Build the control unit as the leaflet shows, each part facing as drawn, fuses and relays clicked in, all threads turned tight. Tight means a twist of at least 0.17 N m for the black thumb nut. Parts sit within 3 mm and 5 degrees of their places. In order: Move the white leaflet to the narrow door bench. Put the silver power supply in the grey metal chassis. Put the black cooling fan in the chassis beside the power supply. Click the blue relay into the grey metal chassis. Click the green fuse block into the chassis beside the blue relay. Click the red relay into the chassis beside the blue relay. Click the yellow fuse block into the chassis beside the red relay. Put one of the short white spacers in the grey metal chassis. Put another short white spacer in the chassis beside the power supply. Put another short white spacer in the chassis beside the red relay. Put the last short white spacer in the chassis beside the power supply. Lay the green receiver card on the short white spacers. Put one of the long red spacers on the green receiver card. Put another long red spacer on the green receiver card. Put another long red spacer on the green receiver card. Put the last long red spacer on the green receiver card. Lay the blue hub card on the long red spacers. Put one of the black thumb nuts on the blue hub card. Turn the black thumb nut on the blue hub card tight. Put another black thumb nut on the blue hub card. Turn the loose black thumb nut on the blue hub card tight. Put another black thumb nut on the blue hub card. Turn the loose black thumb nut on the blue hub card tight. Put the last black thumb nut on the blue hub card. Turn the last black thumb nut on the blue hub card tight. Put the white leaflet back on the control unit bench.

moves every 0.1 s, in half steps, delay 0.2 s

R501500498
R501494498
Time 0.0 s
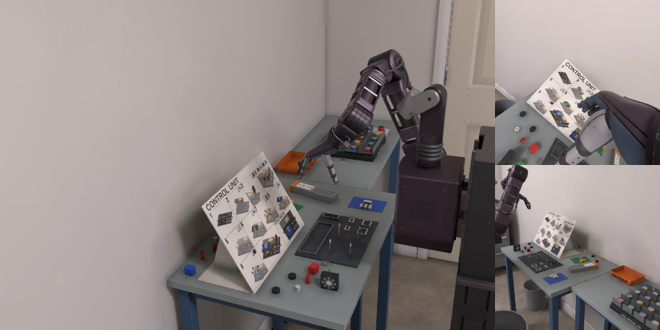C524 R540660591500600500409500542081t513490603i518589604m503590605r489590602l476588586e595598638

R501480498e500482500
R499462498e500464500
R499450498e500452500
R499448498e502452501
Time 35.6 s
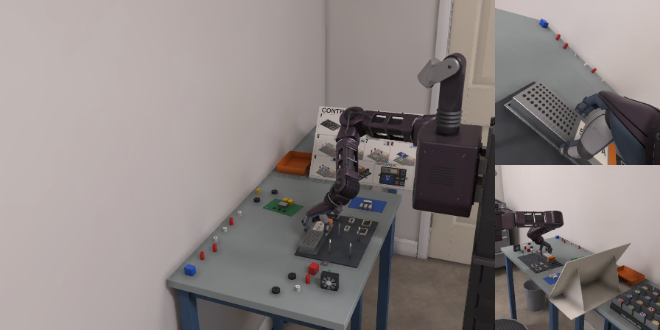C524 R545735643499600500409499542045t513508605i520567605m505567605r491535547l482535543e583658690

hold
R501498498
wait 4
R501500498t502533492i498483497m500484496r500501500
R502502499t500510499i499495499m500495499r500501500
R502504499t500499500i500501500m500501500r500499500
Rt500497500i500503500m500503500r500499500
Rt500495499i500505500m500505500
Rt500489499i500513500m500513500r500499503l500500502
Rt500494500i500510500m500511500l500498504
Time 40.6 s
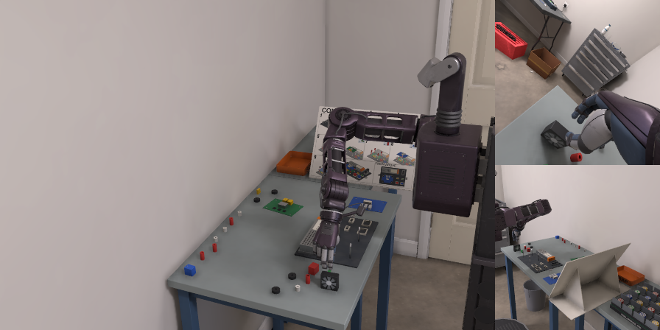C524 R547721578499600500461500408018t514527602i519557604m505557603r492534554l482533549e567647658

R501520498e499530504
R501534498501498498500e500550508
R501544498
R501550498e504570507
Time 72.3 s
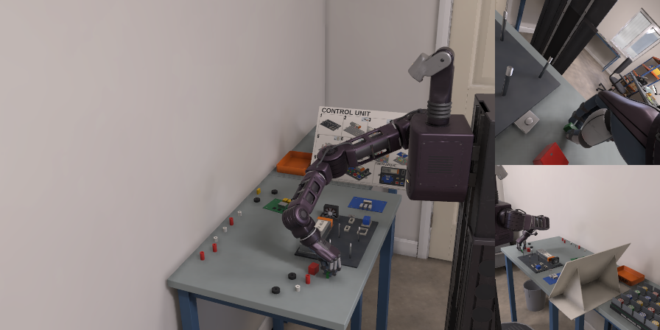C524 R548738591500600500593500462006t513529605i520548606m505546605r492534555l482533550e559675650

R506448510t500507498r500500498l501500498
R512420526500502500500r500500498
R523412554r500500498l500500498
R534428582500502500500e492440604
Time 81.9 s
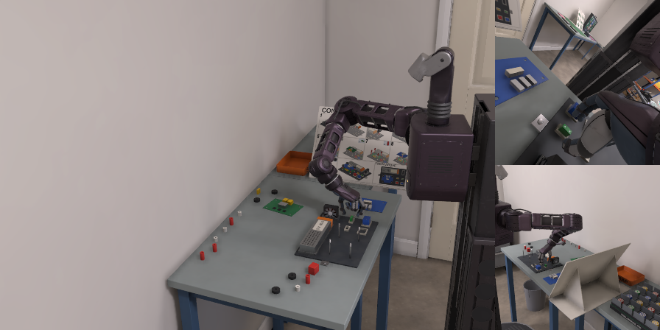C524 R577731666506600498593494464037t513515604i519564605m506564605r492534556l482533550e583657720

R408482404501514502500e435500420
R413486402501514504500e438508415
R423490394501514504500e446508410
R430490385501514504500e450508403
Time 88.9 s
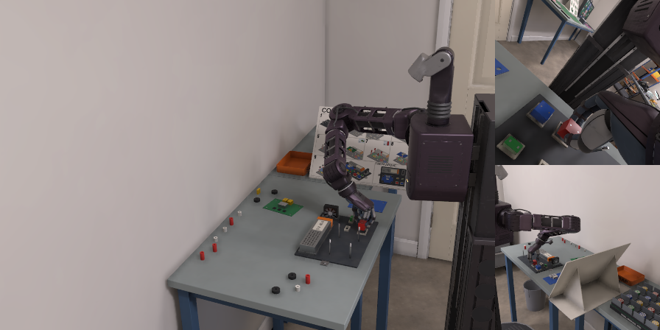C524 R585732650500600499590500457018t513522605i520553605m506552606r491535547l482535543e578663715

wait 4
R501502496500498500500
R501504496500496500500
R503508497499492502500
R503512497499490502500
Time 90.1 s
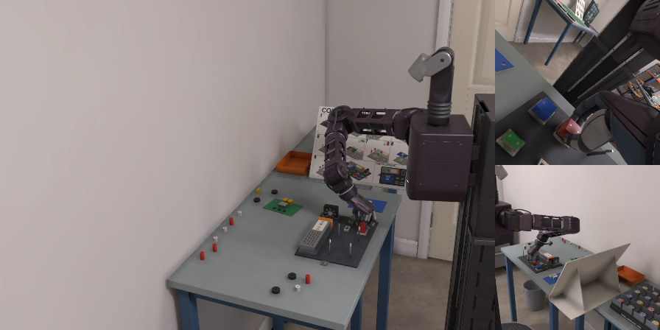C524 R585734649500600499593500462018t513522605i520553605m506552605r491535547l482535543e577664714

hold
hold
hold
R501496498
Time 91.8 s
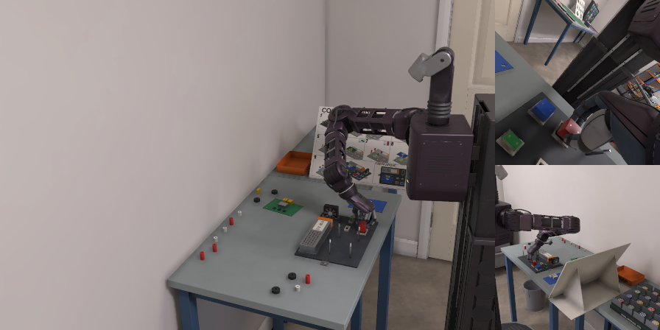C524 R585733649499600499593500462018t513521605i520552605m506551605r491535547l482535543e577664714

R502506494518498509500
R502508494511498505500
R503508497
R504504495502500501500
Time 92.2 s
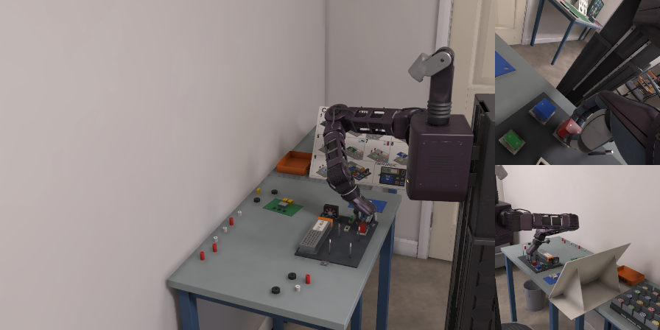C524 R585734649495599509593508464018t513521605i520552605m506551605r491535547l482535543e573661710

R504502493
R502502492t499510497i500497499m499495498r500501499
R501504498489500495500
R498504506480500490500
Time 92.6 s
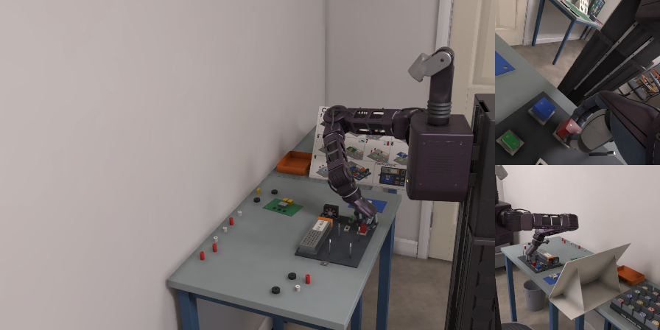C524 R586735648494599510593509464018t514521605i520552605m506551605r491535547l482535543e572662709

hold
R500502500493500496500
hold
hold
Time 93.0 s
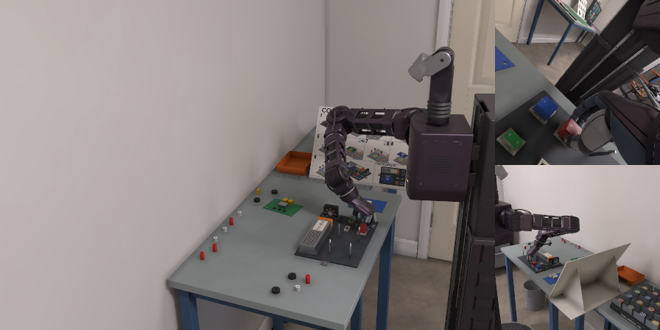C524 R586735649498600501593502464018t513521604i520552605m505551605r491536547l482535543e575664712

hold
R501496498
R501492498
R501488498
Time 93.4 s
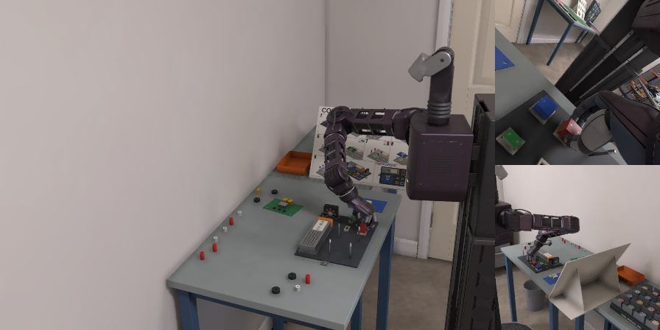C524 R585735649499600501593501463018t513521604i520552605m505551605r491536547l482535543e576664712

R502486499
hold
R501496498
hold
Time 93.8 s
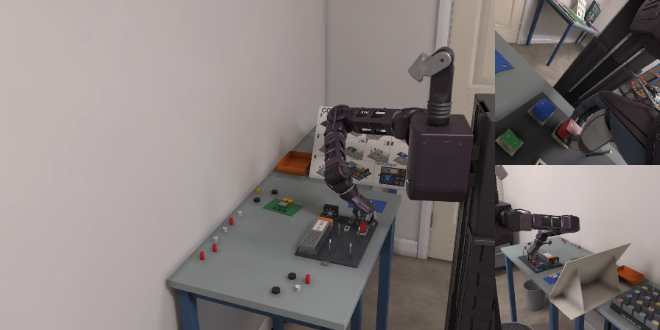C524 R586733649499600501593501464018t512521604i520552605m505552605r491536547l482535543e576663713

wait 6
R501500498498502499500
R500504500494504498500
R499508502492504498500
R499510502492504498500
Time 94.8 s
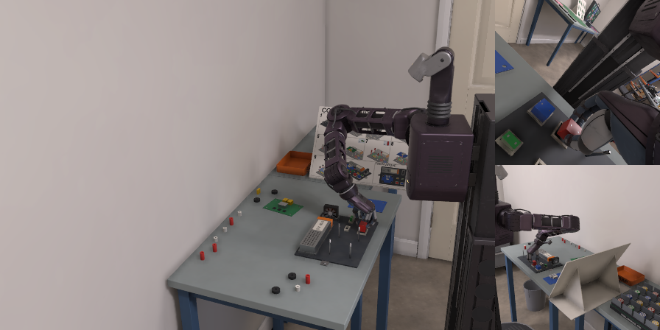C524 R586733649499600501593501463018t512521604i520552605m505552605r491536547l482535543e576663713

R500510500t501510498i499497499
R501508498
hold
hold
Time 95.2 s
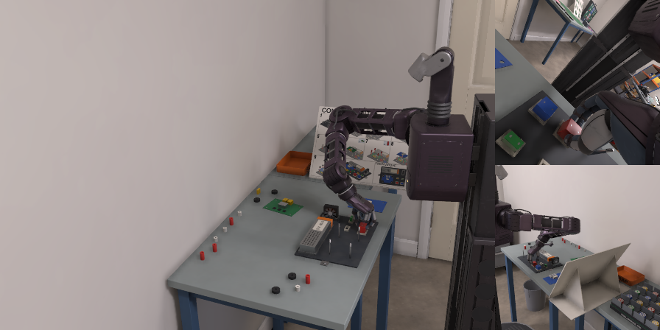C524 R585735649500600496592498461018t512521604i520552605m505552605r491536547l482535543e578665715

Rt501515496i499495498m500493497r500500501
R501502498t503528489i498488496m500487494l501499501
R501508498t505541478i497481492m499480489
R503516497t506542476i497479491m498478488
R503522497t506542476m498478488l500500499
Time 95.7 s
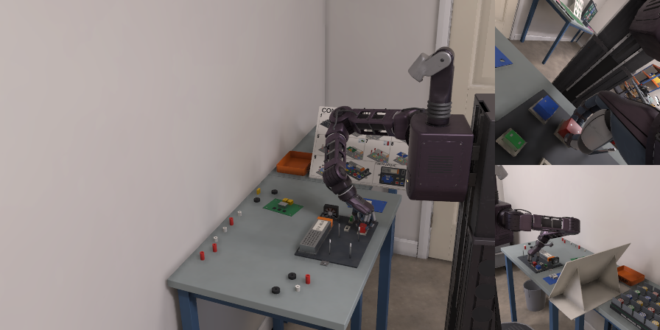C524 R585735649500600496592498461016t513523604i519552605m506551605r491536548l482535544e578665715

R503526497m498478488r500500499
R502530499
R502530501t505543475
R500530500
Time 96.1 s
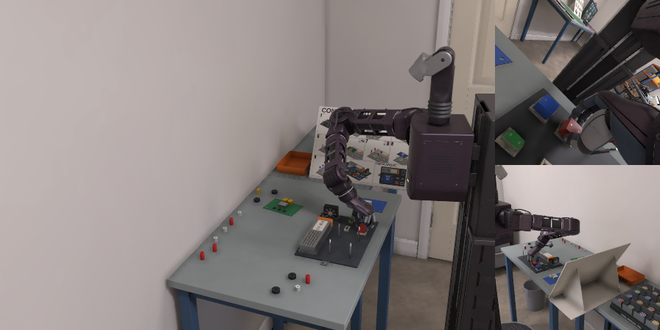C524 R585736649500600496592499461015t514522604i522550604m506549604r492536547l482535543e578666715

R500528500
R500516500
R500504500
R500498500
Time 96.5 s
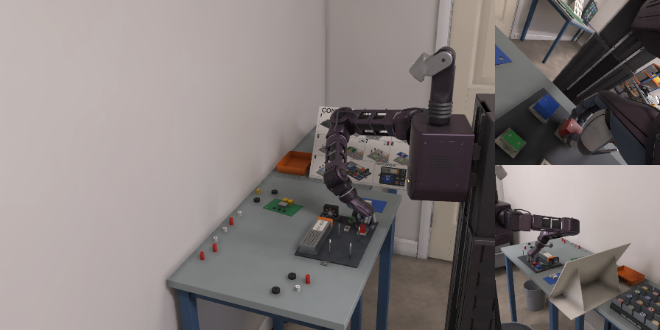C524 R586736649500600496592499460015t514521604i522549604m506549604r492536547l482535543e578666715

R500492500
hold
hold
hold
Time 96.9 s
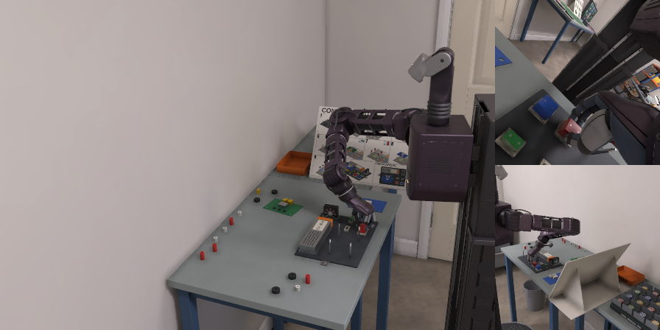C524 R585736649500600496592498461015t514522604i523550605m506550605r492536547l482535543e579666715

hold
hold
R501500498
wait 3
R502498499t502529489i496488495m498486493
R502496499t500505499i499498499m500497499
R502494501t500498500i500502500m501502500
Rt500497499i501504500m501504500
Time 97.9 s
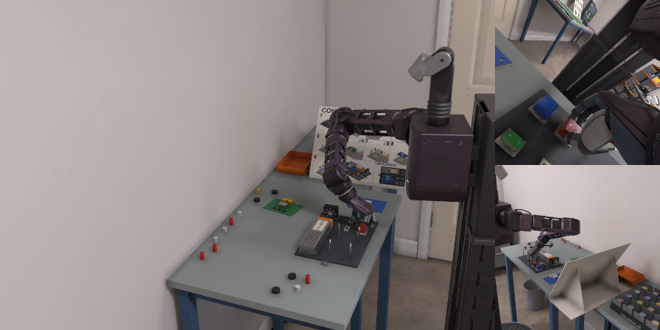C524 R585736649500600496592498461016t514521604i522550605m505550605r492536547l482535543e579666715

R501496498t500495499i501508500m500509499r500499501l500500501
Rt500494500i499510500m500511500r500499504l501498502
Rt499497500i498508500m500508500r500499503l500499504
Rt499500501r500499506l500499503
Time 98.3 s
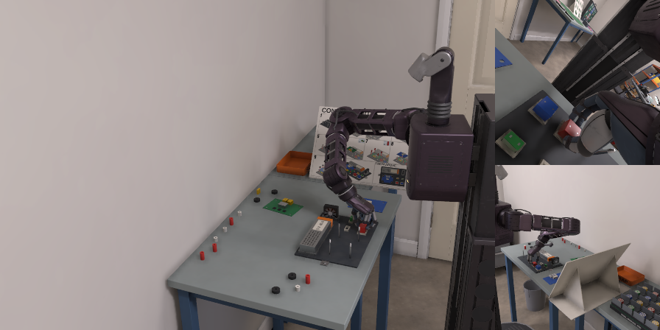C524 R585735649500600496592498461024t513517604i523555605m506554605r492536547l482535543e579665715

Rt499502500r500499504
Ri499500500r500499504l500500501
Rr500500502l500500501
Rt500501500m499500500l500500501
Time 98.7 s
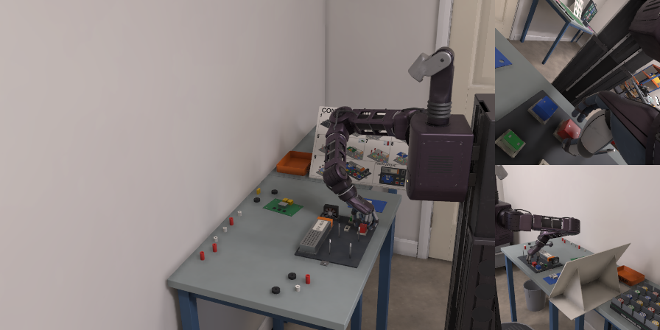C524 R585735649500600496592498461035t513515604i521562605m506562605r492534553l482533547e579665715

R501494498l500500501
R501478498500502500500l501500501
R492462512500514500500l501500501
R476452543499536498500l500500501
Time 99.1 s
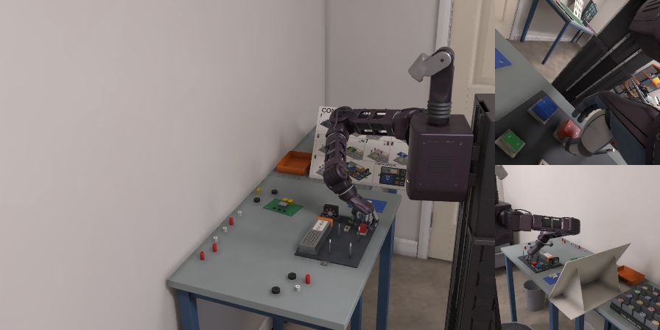C524 R585734649500600496592498461033t513516604i520562605m505562605r492534555l482533548e579665715

R459452574499556496500l500500502
R449464596497570495500
R445480601497578497500e612484562
R446492599497582497500e603490547
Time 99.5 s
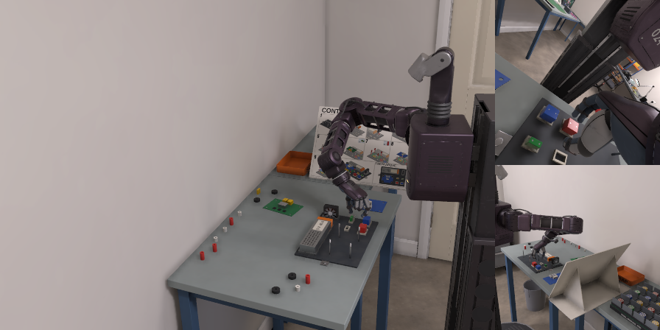C524 R580725659501600495578496437033t513516604i520562605m505562605r492534555l482533550e589660724

R449496594497580497500e587492532
R449496590497580497500
R448498583497580497500
R445498578496582499500
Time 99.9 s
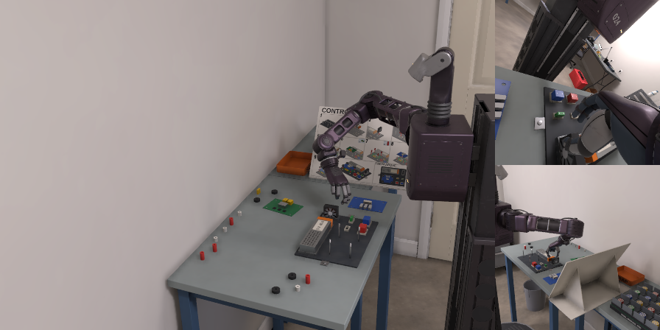C524 R569723679500600491533492406033t513516604i520562605m505562605r492534555l482533550e609658735

R443498573496582501500
R442496569496580501500
R438496566496580501500
R433496563495580503500
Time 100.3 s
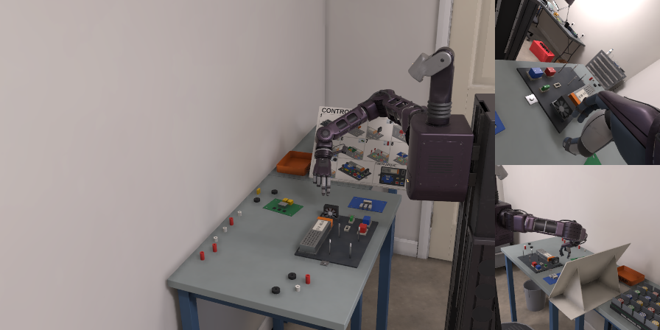C524 R558723695495599489478488403033t513516604i520562605m505562605r492534555l482533550e620658737

R430496560495582505500e508492502
R428498557496582505500
R429496549497576503500
R436498538499564504500
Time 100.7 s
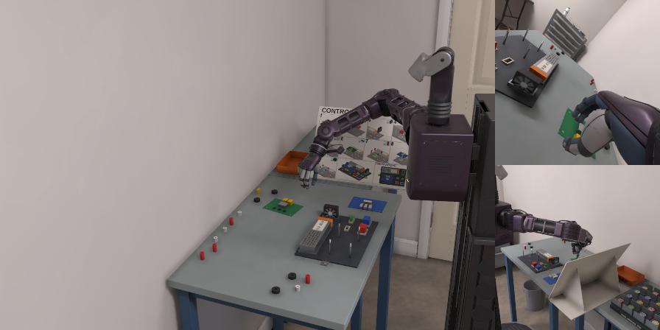C524 R544722708488599490430485430033t513516604i520562605m505562605r492534555l482533550e624657738

R442496530499554504500
R448496525499548504500
R446496523499548504500
R443498526501550504500
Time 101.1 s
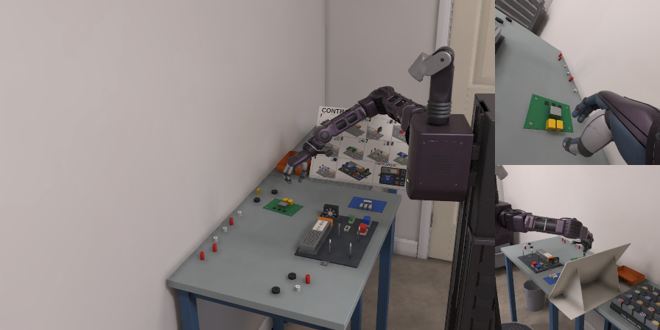C524 R532722716483598494407482466033t513516604i520562605m505562605r492534555l482533550e620655737

R438498529501552504500
R426500536500558506500
R412502542500566506500
R412512542500564506500
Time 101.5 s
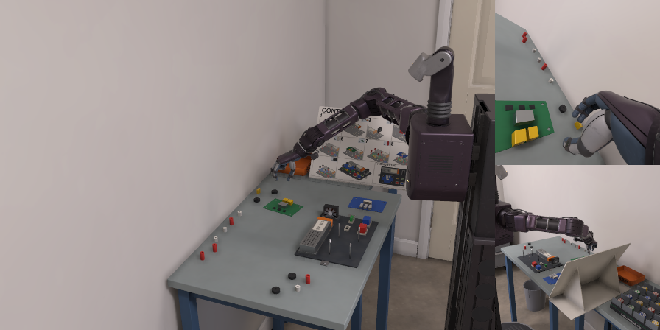C524 R520722722480598500402480499033t513516604i520562605m505562605r492534555l482533550e613655736

R424522535501554504500
R452530522501538502500
R476530510501524502500
R493520502501512502500
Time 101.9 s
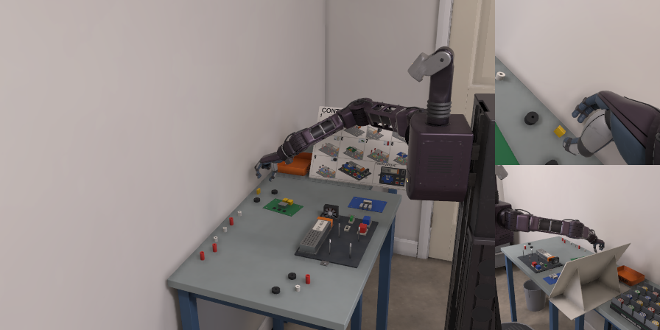C524 R504725731478597508410477536033t513516604i520562605m505562605r492534555l482533550e599663730

R499508498
R501502496500502500500
hold
hold
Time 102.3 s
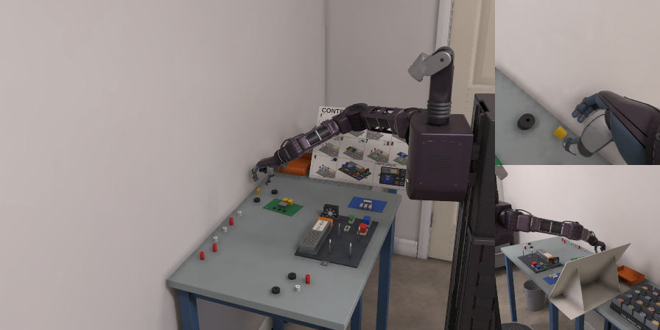C524 R502728732478597510413476543033t513516604i520562605m505562605r492534555l482533550e594666727

hold
hold
R501496498
R501496496
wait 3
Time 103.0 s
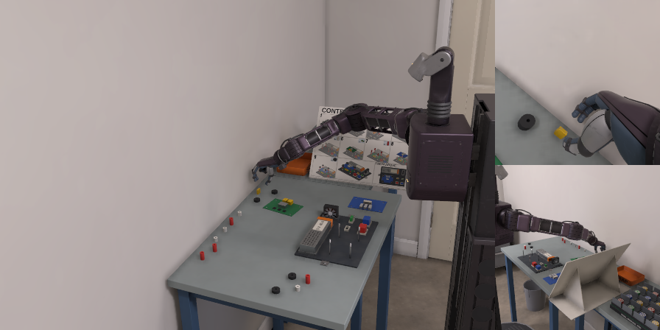C524 R502728731478597510413476543033t513516604i520562605m505562605r492534555l482533550e594667727

Rt500504500i500493500m500496500
Ri500491500
Rt500504500i500496500m500496500
Rt500503500i500496500m500496500
Rt500503500m500496500
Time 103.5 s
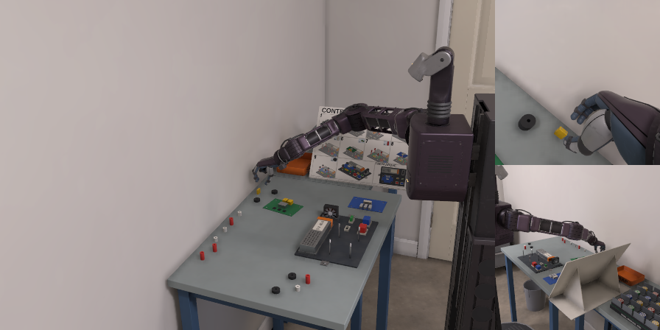C524 R502728731478597510413476543025t513520604i520555605m505559605r492534555l482533550e594667727

Rt500503500m500496500
Rt500503500
Rt500506499i499498500m500498499l500500499
R501498498t500500501i500500501m500499500l501500500
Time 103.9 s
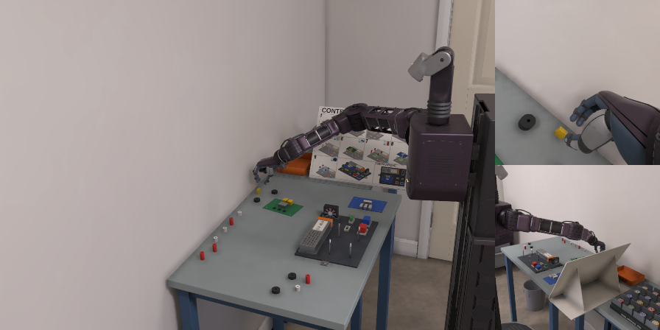C524 R502728731478597510413476543018t513523604i520553605m505554605r492534555l482533550e594667727

Rt501508498i499497499m500496499l500500499
R501500498t500499501i500501500m500500501l500499500
R498504501t500499500l500499500
R493512504l500500501
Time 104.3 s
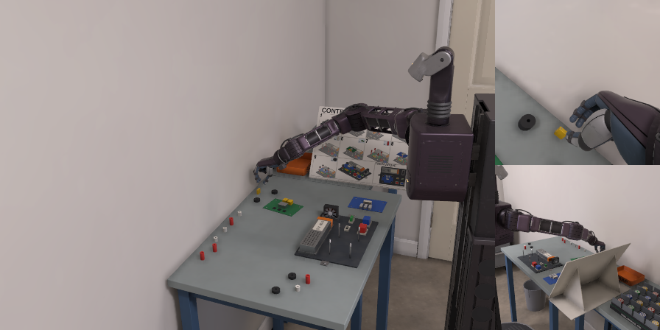C524 R502728731478597510413476543010t513528604i520551605m505551604r492534555l482533550e594667727

R486522506
R484530506
R488534505
R495532503
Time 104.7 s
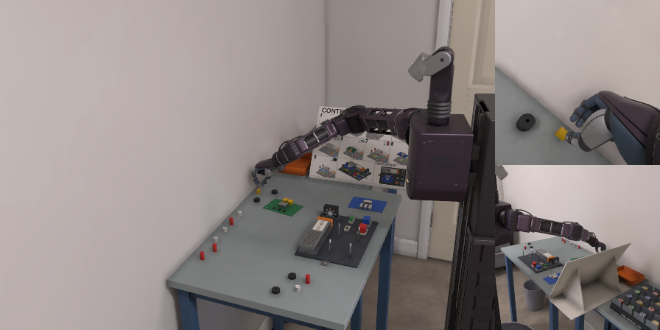C524 R500732733478597510413476543015t513525604i520553605m505553605r492534555l482533551e592668726

R500526500
R501516498
hold
hold
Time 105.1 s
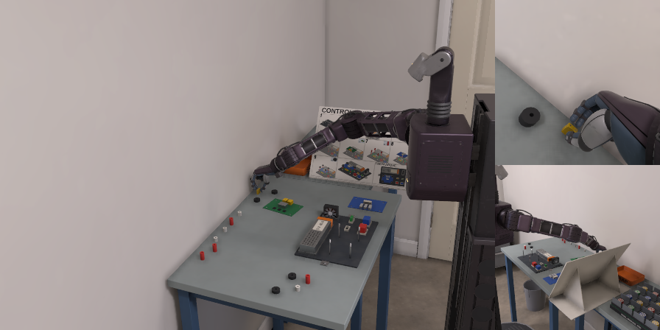C524 R499738733478597510413476543015t513525604i520553605m505553605r492534555l482533551e590672723

R502498499
hold
Rt500502500i500498500m500497500
Rt500504500i500496500m500495500
Rt500504500i500496500m500495500
Rt500504500i500495500m500495500
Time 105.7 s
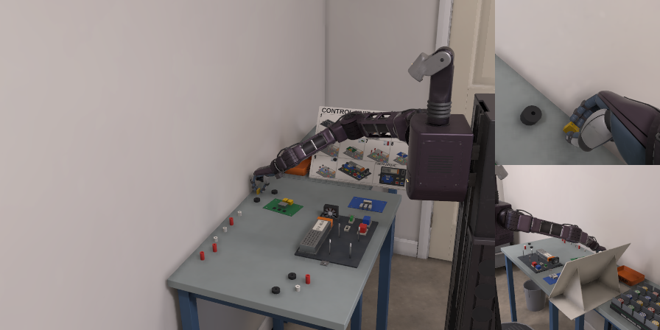C524 R499738733478597510413476543013t513526604i520552605m505551605r492534555l482533551e590673723

Rt500504500i500495500m500495500
Rt500499500i500495500m500499500
Rt500503499i500499499m500498499l500500499
Rt501509497i499498498m500497497r500500498l501500498
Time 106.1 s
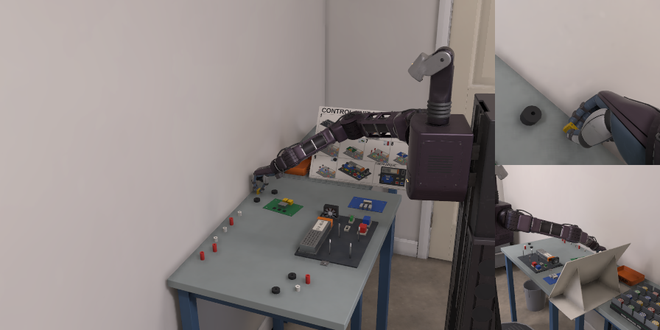C524 R499738733478597510413476543005t513529605i520547606m505546606r492534555l482533551e590673723

Ri499499499m500497498
R501484496500496500500i499497499m500496498r500500497l501500498
R505464491500490500500m500496499l500500498
R518450465500470500500t500507498r500500498l500500498
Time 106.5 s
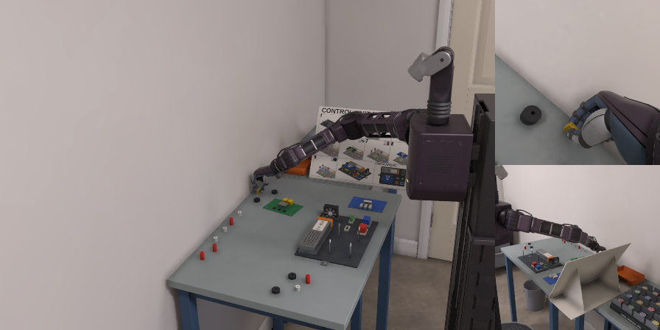C524 R499738733478597510413476543004t513530604i520548605m505546605r492534554l483533549e590673723

R535446431500446500500r500500498l500500498
R551458406500426500500e548446536
R554474394500416500500r500500498l500501498e527438524
R545488411498428499500e504438509
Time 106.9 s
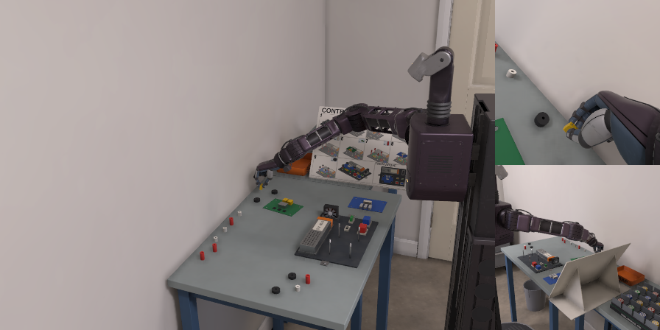C524 R503729725477597505405476520004t513530604i520547605m505546606r492534551l482533546e595667727

R531494438498448499500
R522496456500462500500
R517494467499468502500r500501499l500501499e463432477
R517494467500470500500e474454482
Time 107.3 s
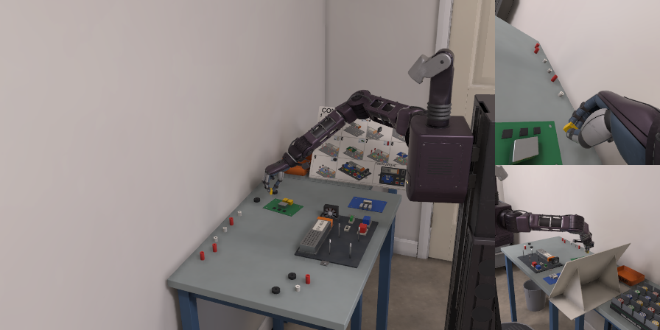C524 R511727709477597494406476478004t513530604i520547605m505546606r492534549l482534545e598656730

R523496463501466498500e486476490
R533498449501450498500e491490494
R541494434500432500500e489494493
R551496427501420498500e486502492
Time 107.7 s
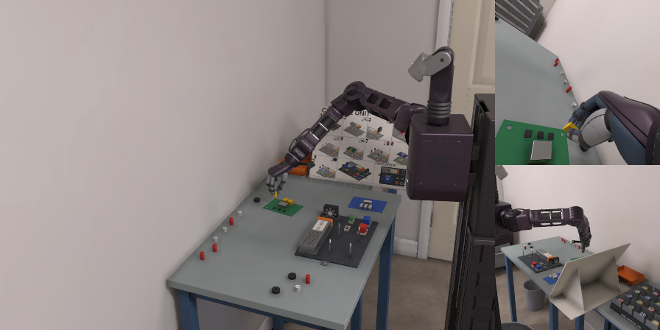C524 R514726703478597489413476457004t513530604i520547605m505546606r492535549l482535544e593646727

R555494426501414498500e486508492
R559494427499412498500e489522495
R563494430498412499500e489528495
R565494435500412500500e487536494
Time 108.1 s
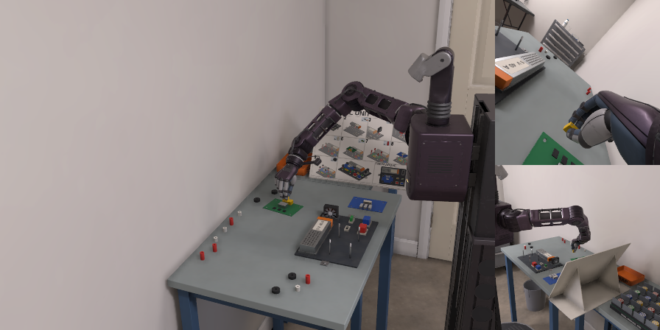C524 R525725689488597480448476418004t513530604i520547605m505546606r492535549l482535544e591646726

R569494436500412500500e484536491
R573494437500412500500e478530488
R577494438498414499500e472514480
R583492440498414499500e466500474
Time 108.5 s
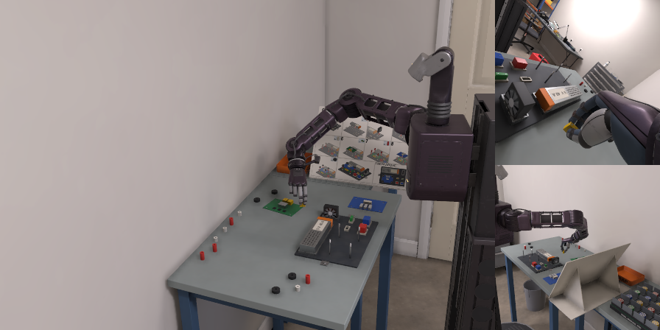C524 R538724676502597477503477403004t513530604i520547605m505546606r492535549l482535544e588652724

R589492439498412499500e463488469
R596496437498414501500
R597502433498416499500
R589518441498428499500
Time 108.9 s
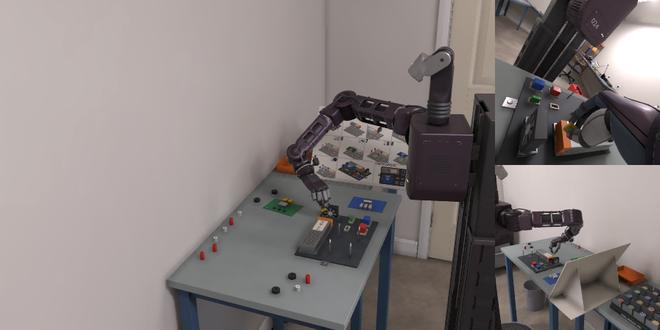C524 R556724666515597482557477421004t513530604i520547605m505546606r492535549l482535544e582652720

R571532453498444499500
R543540472498466499500
R518536486498482499500
R504524495
